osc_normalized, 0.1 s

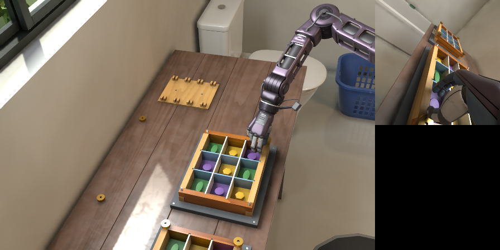R 457 -32 77, 0 0 -100, 32 95 0, 28, tips 13 23 103, 20 63 106, 5 64 105, -8 33 55, -18 33 50. Base. Camera 308 958 1076, 28 -69 -67, -95 -31 -7

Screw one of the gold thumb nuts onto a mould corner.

[0.018, -0.021, 0.003, 0.000, 0.000, 0.000, 0.20, 0.000, -0.020, 0.007, 0.000, 0.000, 0.000, 0.000, 0.000, 0.000, 0.000, 0.000, 0.000, 0.000, 0.000, 0.000, 0.000, 0.000, 0.000]
